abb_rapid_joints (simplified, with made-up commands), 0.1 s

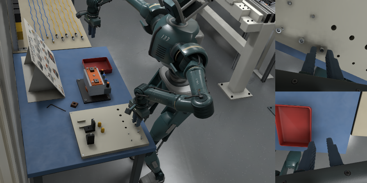R joints 107 74 -99 115 -83 94 -156, 392 -341 164, 1 0 -100, 29 -96 0, 24. L joints 105 73 -126 133 78 -71 75, 311 285 25, 0 -1 -100, 26 -97 0, 21. Torso joints 410. Base. Camera 821 1250 1155, -34 -68 -65, -93 34 13
T_ROB_R: MoveAbsJ [107.2,74.0,-99.3,114.8,-82.8,94.0,-156.3], v10, fine, tool0;
T_ROB_R: g_MoveTo 23.9;
T_ROB_L: MoveAbsJ [105.0,73.4,-126.1,133.0,78.2,-71.1,75.2], v10, fine, tool0;
T_ROB_L: g_MoveTo 20.7;
Set_torso [410.5];
Set_base [0.0,0.0,0.0];

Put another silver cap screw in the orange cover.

T_ROB_L: MoveAbsJ [104.2,73.1,-126.4,132.6,77.4,-70.4,75.5], v40, fine, tool0;
Set_base [-0.1,-0.1,0.0];
